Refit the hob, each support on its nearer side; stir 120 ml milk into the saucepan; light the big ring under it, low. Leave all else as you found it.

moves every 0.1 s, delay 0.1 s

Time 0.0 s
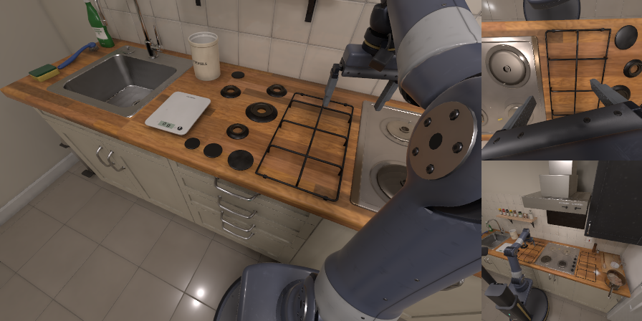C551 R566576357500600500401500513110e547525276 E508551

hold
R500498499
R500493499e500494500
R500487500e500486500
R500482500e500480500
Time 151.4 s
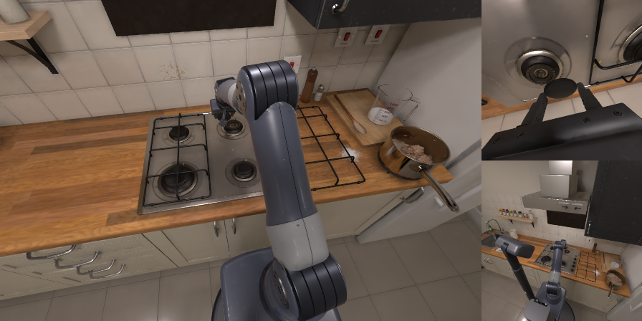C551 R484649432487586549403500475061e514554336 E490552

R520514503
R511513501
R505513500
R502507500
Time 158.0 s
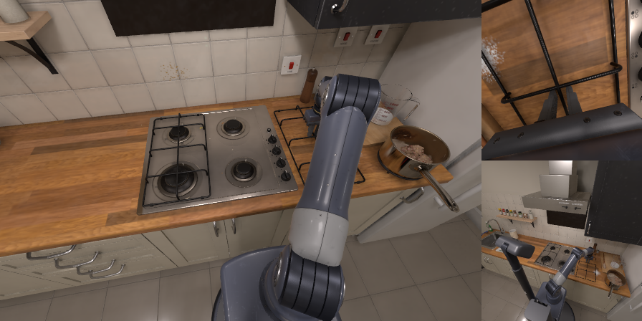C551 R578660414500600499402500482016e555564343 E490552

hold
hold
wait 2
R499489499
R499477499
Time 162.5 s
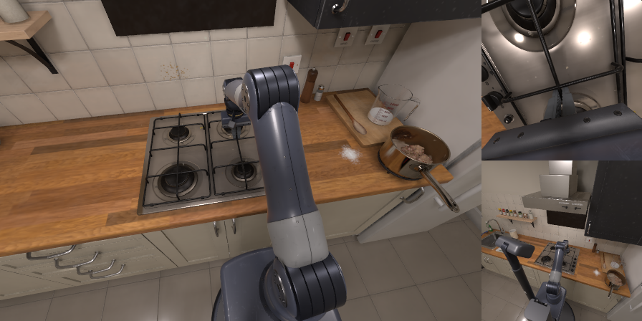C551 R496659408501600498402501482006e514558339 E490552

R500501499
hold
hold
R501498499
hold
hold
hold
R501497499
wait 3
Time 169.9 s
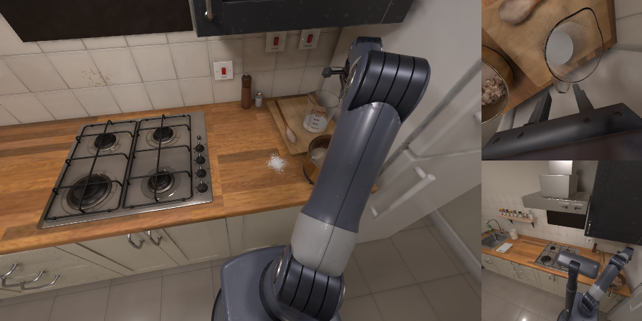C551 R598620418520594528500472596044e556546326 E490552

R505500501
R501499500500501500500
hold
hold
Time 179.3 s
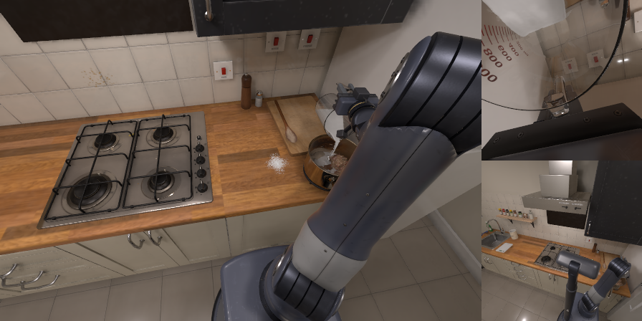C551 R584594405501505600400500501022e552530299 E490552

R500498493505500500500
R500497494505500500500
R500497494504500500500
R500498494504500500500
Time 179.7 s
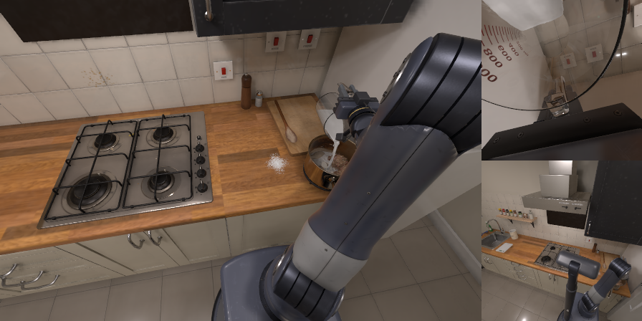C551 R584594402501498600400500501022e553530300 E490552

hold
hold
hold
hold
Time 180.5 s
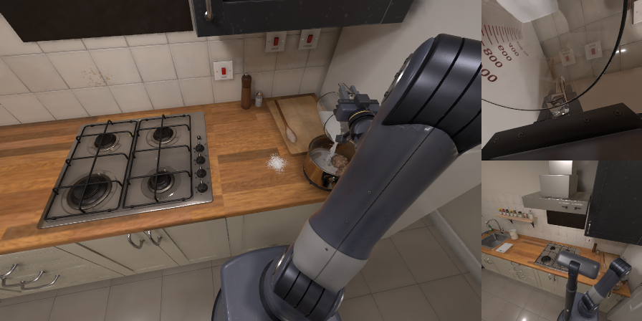C551 R584594401501495600400500501022e554531300 E490552

hold
hold
hold
R500499502498500500500
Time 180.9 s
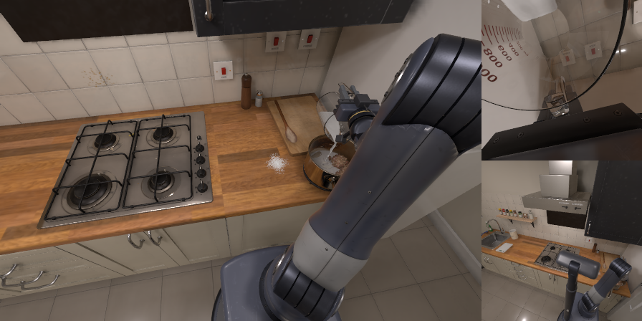C551 R584594401501495600400500501022e554531300 E490552

R499501508494500500500
R499504514489500500500
R500507518485500501500
R500507519483500501500
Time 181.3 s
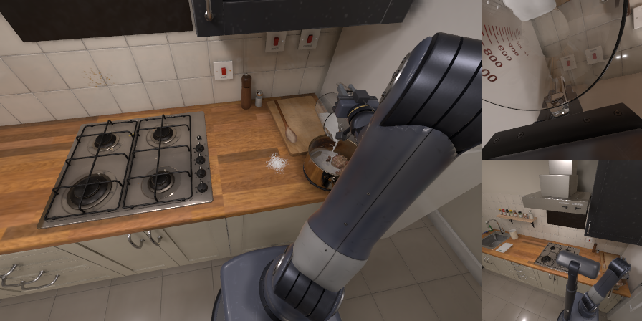C551 R584595405501505600400500501022e552530299 E490552

R499508519482500500500
R500509517484500500500
R501508513487500500500
R501506508490500500500
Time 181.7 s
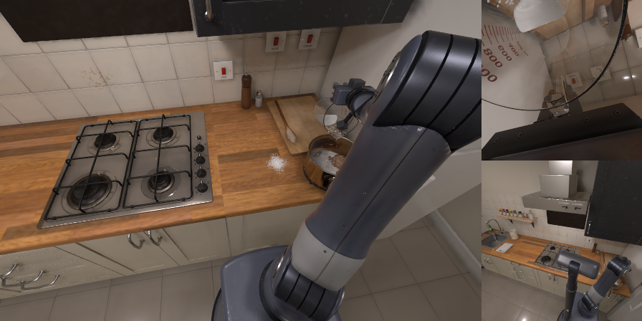C551 R584599414500533594400499500022e550530301 E490552

R500502503
R500500500499500500500
hold
hold
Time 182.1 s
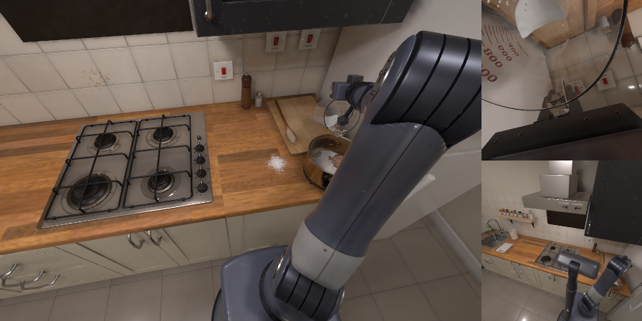C551 R584601416500539592400500501022e550530302 E490552

hold
hold
hold
hold
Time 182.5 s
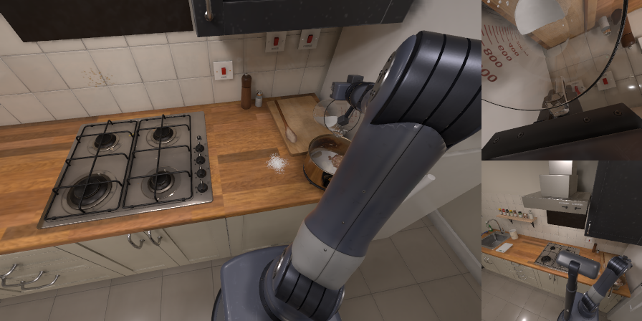C551 R584601416500539592400500500022e550530302 E490552

R505500502496502500500
R511500505493505500500
R515501507492508500500
R517501508491510501500
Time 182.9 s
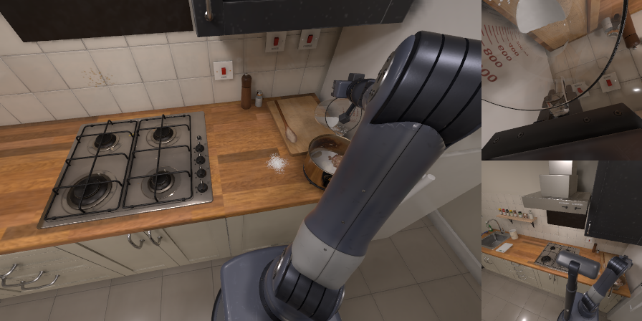C551 R587601417505546589400500505022e550531303 E490552

R516502508491512502500
R514504506492513502500
R512506505493513502500
R510506504493513502500
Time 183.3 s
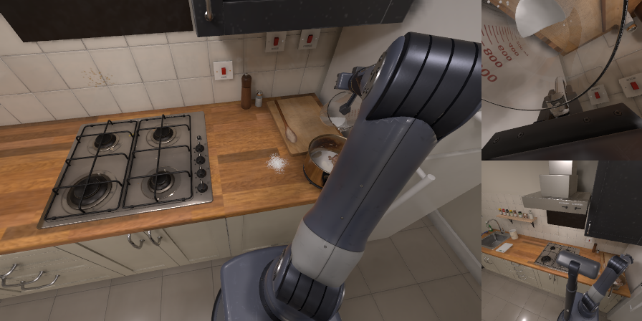C551 R594603421519557580403499523022e550533307 E490552

R510508503492514502500
R510509502492517503500
R509510501493519504500
R509513501493522505500
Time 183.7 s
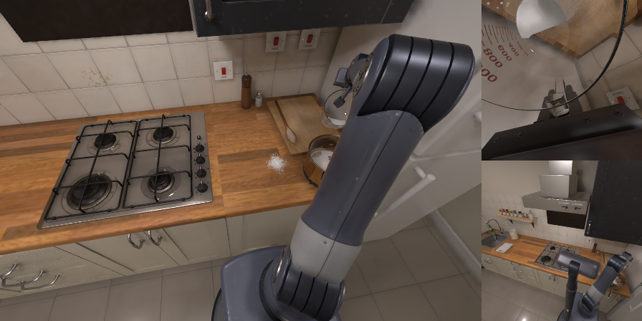C551 R598607423531566569409500542022e550535311 E490552

R509517500492525506500
R508518498492527507500
R507518496493527508500
R506519495494527508500
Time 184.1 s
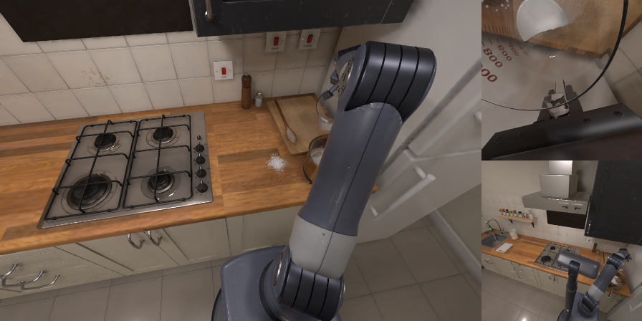C551 R602615423547577542434499575022e550543324 E490552

R505519494494528509500
R503518494495528510500
R502517494497527510500
R502516494498527510500
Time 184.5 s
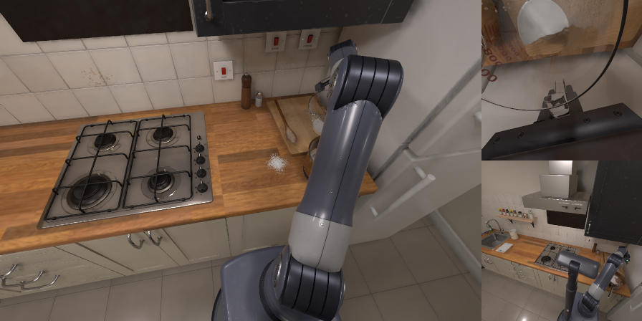C551 R604623421548587515471500596022e553554335 E490552

R502515494498527511500
R501514494499526511500
R501514494501527511500
R500513495502526510500
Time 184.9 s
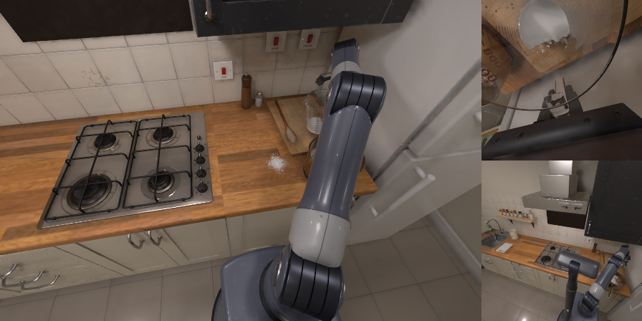C551 R604630419535594496512500599022e558566343 E490552

R500512496503523509500
R500509497503519507500
R500507498502515506500
R499508499502509504500
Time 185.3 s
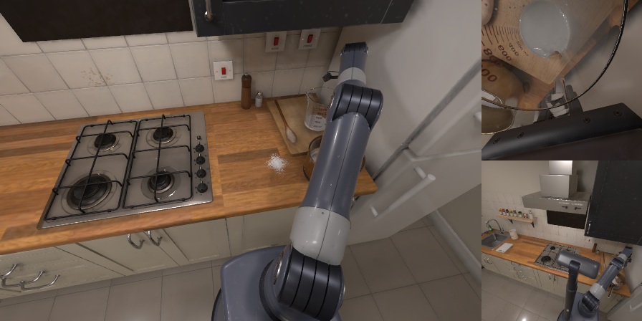C551 R605635418521597490544500590022e562573346 E490552

R500511499501504502500
R499511499
R499510499
R499505498501500501500
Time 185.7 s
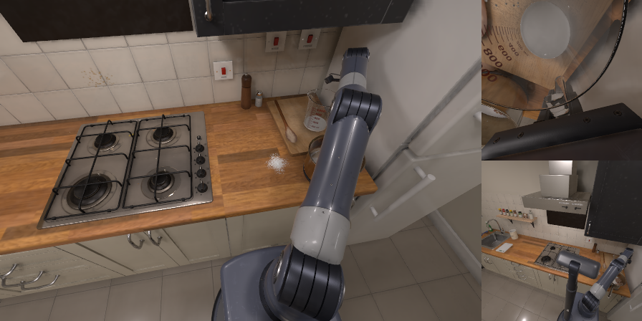C551 R605641418518598489550501587022e563575346 E490552

R500501499
hold
hold
hold
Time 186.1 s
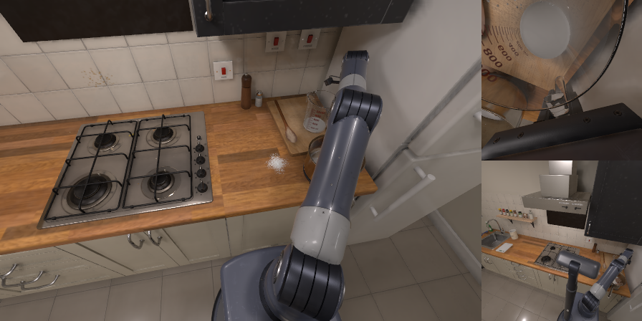C551 R605641418517598490550501587022e563575346 E490552

hold
hold
hold
hold
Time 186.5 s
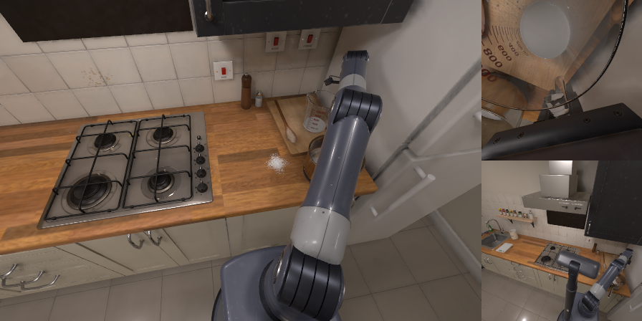C551 R605641418517598490550501587022e563575346 E490552

hold
hold
hold
hold
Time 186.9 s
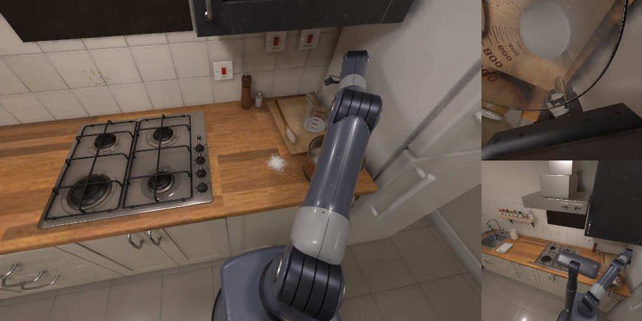C551 R605641418517598490550501587022e563575346 E490552

hold
hold
hold
hold
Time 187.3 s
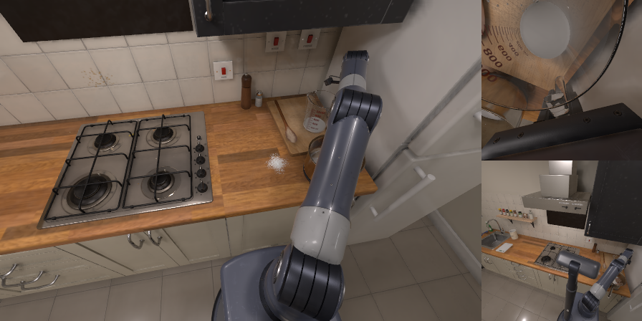C551 R605641418517598490550501587022e563575346 E490552

hold
hold
hold
hold
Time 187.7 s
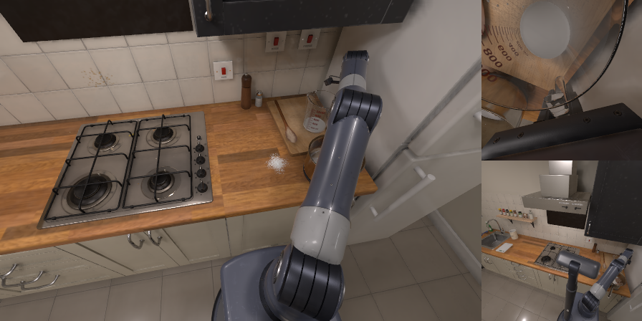C551 R605641418517598490550501587022e563575346 E490552

hold
hold
hold
hold
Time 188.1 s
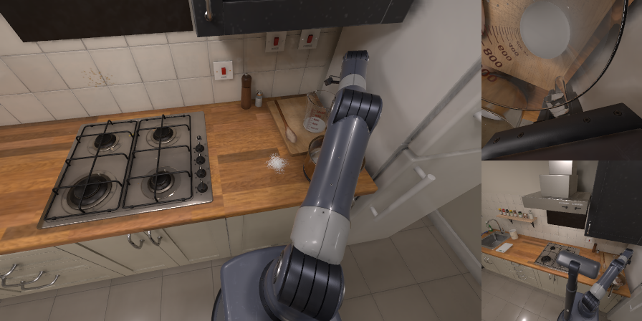C551 R605641418517598490550501587022e563575346 E490552

hold
hold
hold
hold
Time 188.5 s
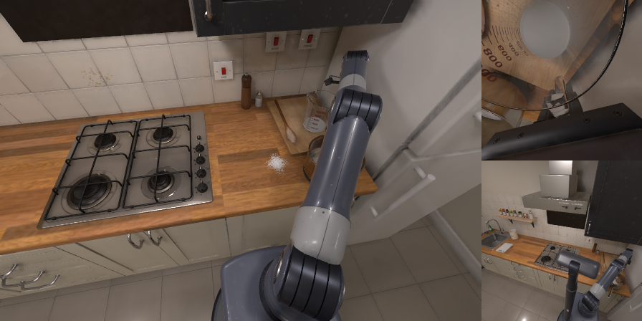C551 R605641418517598490550501587022e563575346 E490552

hold
hold
hold
hold
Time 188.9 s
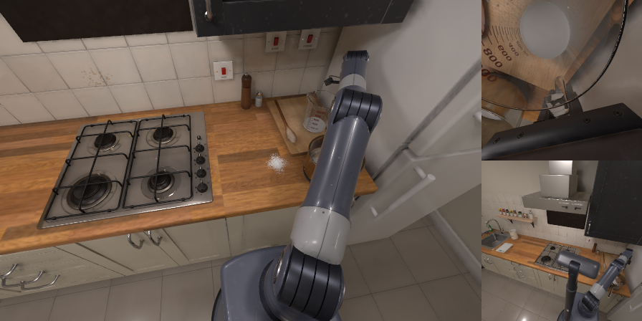C551 R605641418517598490550501587022e563575346 E490552

hold
hold
hold
hold
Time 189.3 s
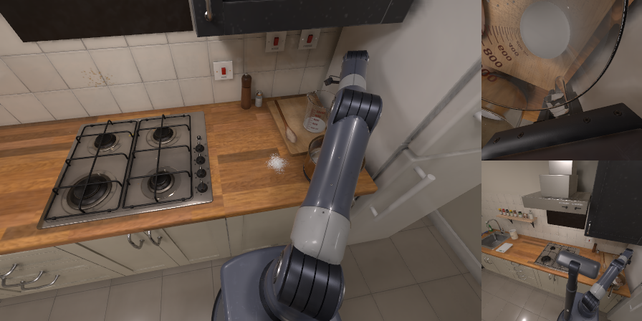C551 R605641418517598490550501587022e563575346 E490552

hold
hold
hold
hold
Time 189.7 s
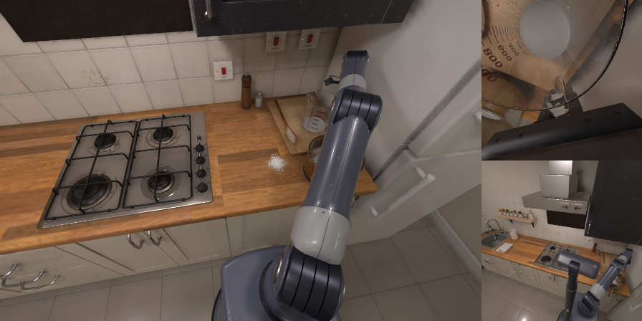C551 R605641418517598490550501587022e563575346 E490552

hold
hold
hold
hold
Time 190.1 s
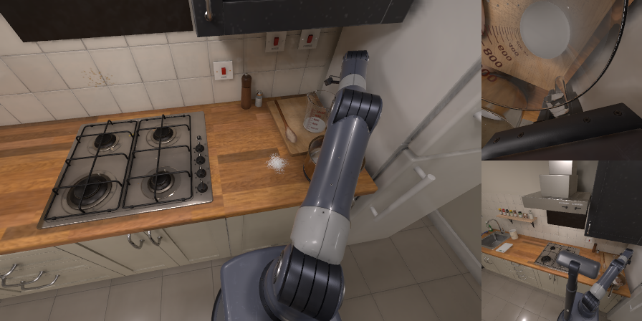C551 R605641418517598490550501587022e563575346 E490552

hold
hold
hold
hold
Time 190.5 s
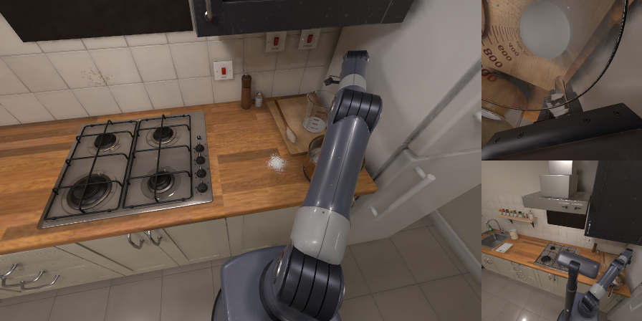C551 R605641418517598490550501587022e563575346 E490552

hold
hold
hold
hold
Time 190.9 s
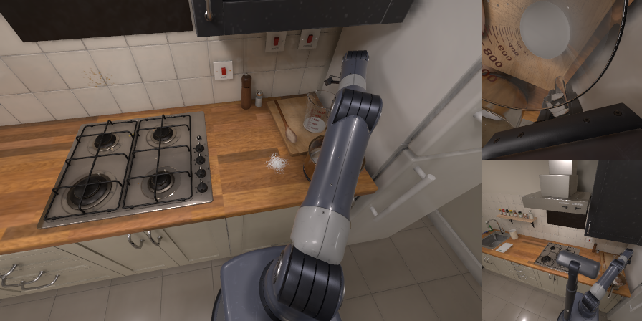C551 R605641418517598490550501587022e563575346 E490552

hold
hold
hold
hold
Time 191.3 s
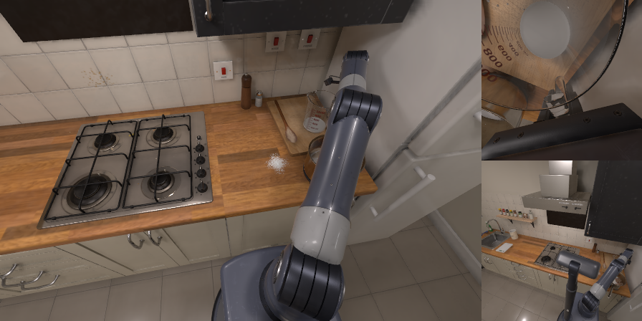C551 R605641418517598490550501587022e563575346 E490552

hold
hold
hold
hold
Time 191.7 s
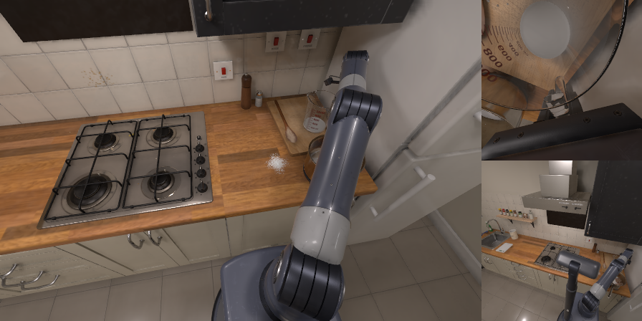C551 R605641418517598490550501587022e563575346 E490552

hold
hold
R500500499500500499523
hold
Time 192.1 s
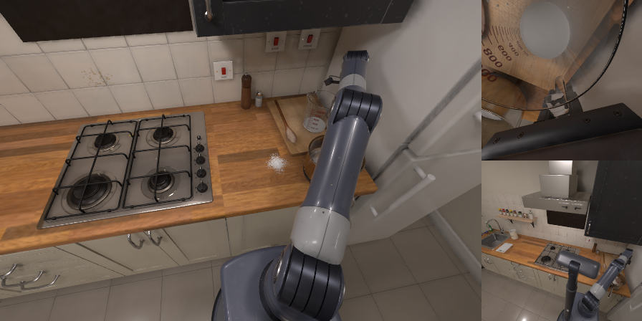C551 R605641418517598490550501587022e563575346 E490552

hold
hold
hold
hold
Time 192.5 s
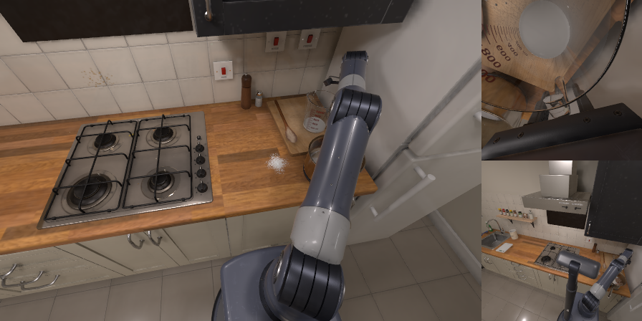C551 R605642418518598489550500587045e563575346 E490552

hold
hold
hold
R501496498500497500500
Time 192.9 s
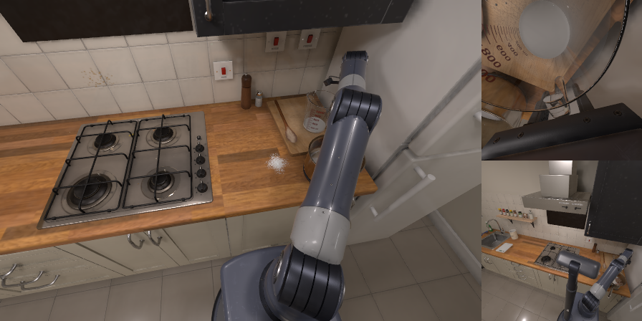C551 R605642418518598490550500587045e563575346 E490552

R503493497500493499500
R506489497500488499500
R507485497500484499500
R509483499499480498500
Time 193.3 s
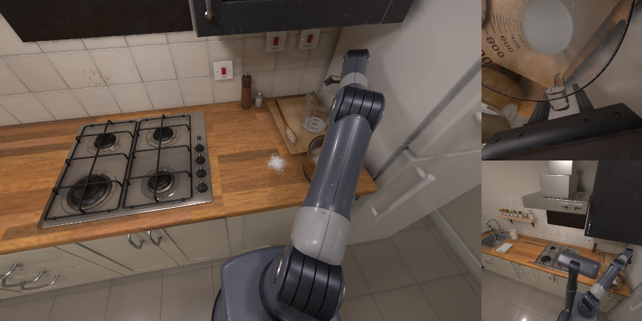C551 R607638417520598492537500593045e563571344 E490552

R509482501499478497500
R508484503500478497500
R506486506500479498500
R505488512500477498500
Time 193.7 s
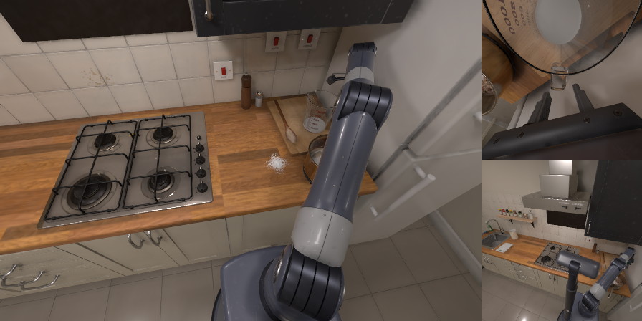C551 R610631418525597499506500600045e563567342 E490552

R503490518500475497500
R498492524501473496500
R492493530502471496500
R487495531502471497500
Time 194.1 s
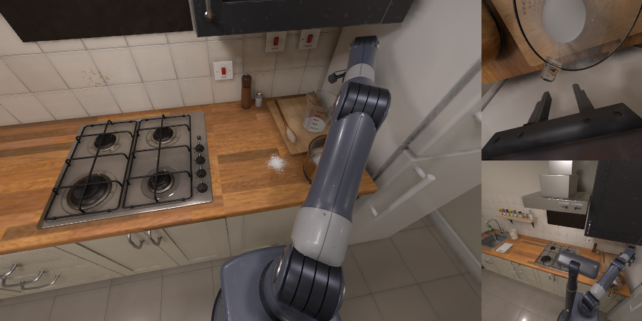C551 R610628428528595510466500594045e562571345 E490552

R485496530502471497500
R481496529502470497500
R476497527503470497500
R472500525503470498500
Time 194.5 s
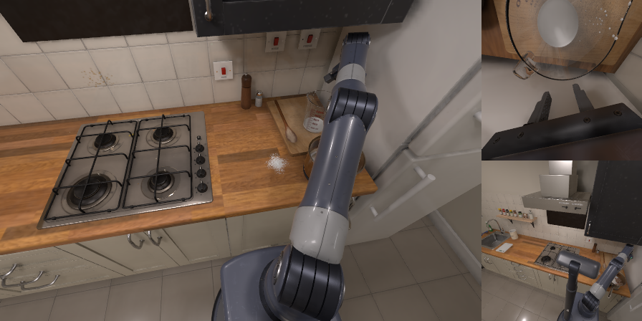C551 R603626442524594525428500570045e560575348 E490552

R467502523503471498500
R459507525503472498500
R453510524504473499500
R449515522504476500500
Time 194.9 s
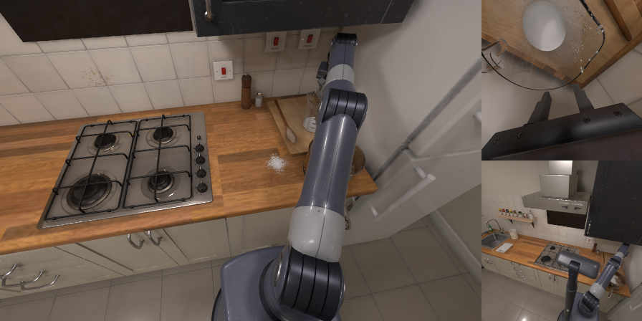C551 R587629453513592537406500533045e555577350 E490552

R448518518503479500500
R448521514503482500500
R451521510503484500500
R458518506503487500500
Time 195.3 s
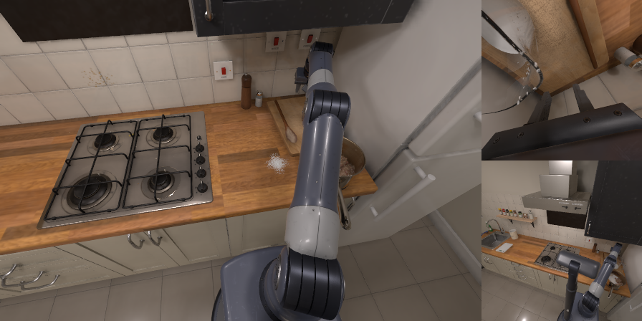C551 R564637461501590544400499503045e547578352 E490552

R466516503502490500500
R473513502501493500500
R477511501501494500500
R483508501501495501500
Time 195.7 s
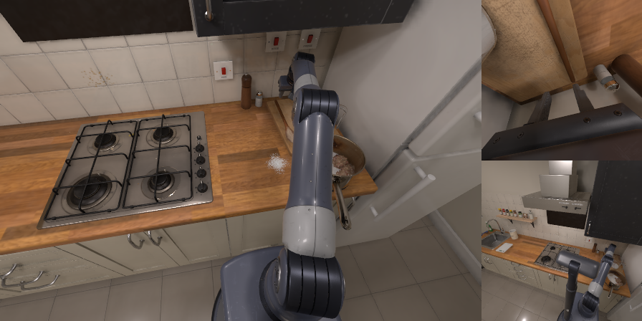C551 R550645463495589546401500488045e542579353 E490552

R487505500501496501500
R492503499
R498500499
hold
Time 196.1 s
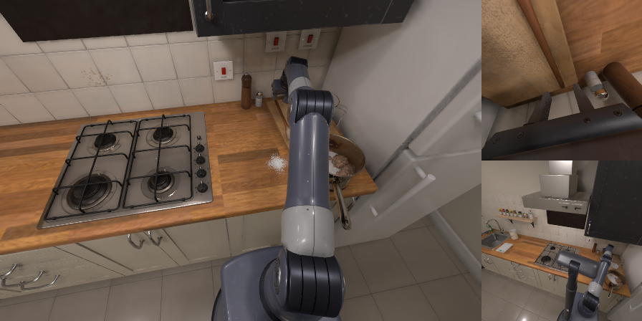C551 R545647463492588546401499484045e541579353 E490552

hold
R500499499
hold
hold
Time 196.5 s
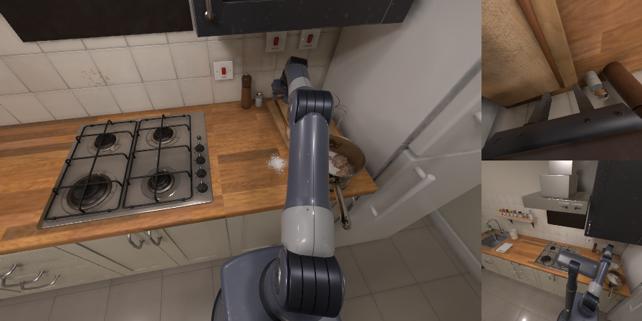C551 R545647463492588546401499484045e541579354 E490552

hold
hold
hold
hold
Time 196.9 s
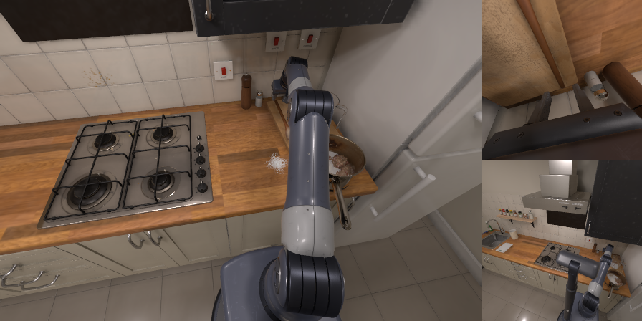C551 R545647463492588546401499484045e541579354 E490552

hold
hold
hold
hold
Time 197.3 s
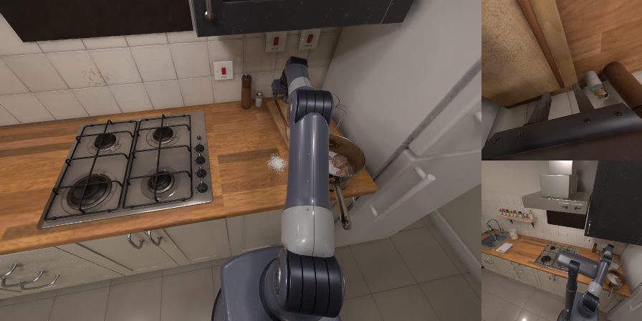C551 R545647463492588546401499484045e541579354 E490552

hold
hold
hold
hold
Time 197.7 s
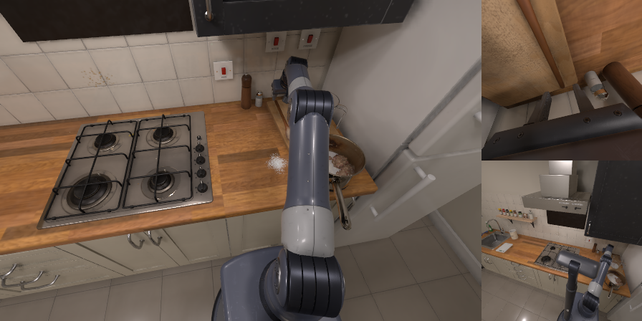C551 R545647463492588546401499484045e541579354 E490552

hold
R501510500500500500491
R501520502500499500500
R501522502
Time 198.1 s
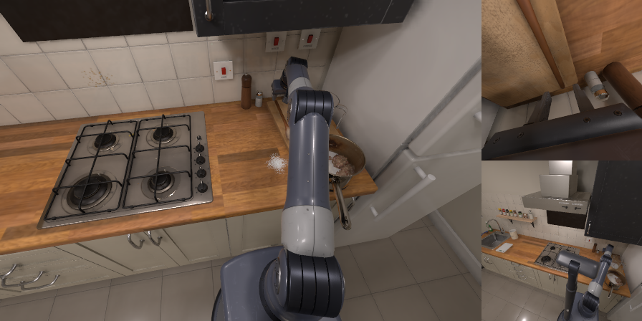C551 R545650463492588546401499484037e542582355 E490552

R501518501
R501515499
R500511499
R500507499
